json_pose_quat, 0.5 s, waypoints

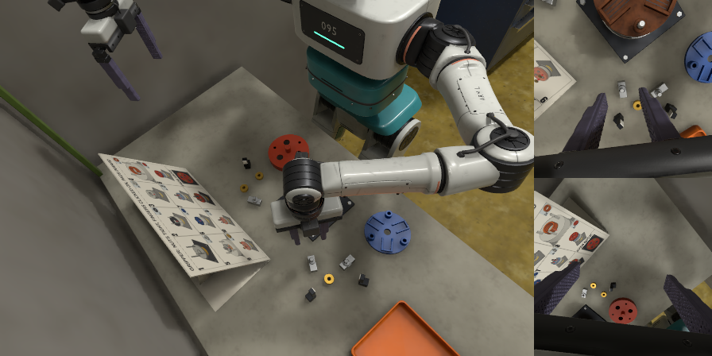R 541 -225 362, 0 0 -100, -82 -58 0, 128. L 502 275 145, 1 0 -100, -85 53 -1, 48. Base. Camera 654 481 866, -22 -47 -86, -74 65 -16
{"right": {"position": [0.541, -0.225, 0.362], "rotation": [0.000, -0.888, 0.461, 0.001], "gripper": 0.128}, "left": {"position": [0.502, 0.275, 0.145], "rotation": [0.002, -0.483, 0.876, -0.003], "gripper": 0.048}, "base": [0.000, 0.000, 0.000]}

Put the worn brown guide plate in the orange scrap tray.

{"left": {"position": [0.427, 0.206, 0.185], "rotation": [0.001, -0.483, 0.876, -0.001], "gripper": 0.107}}
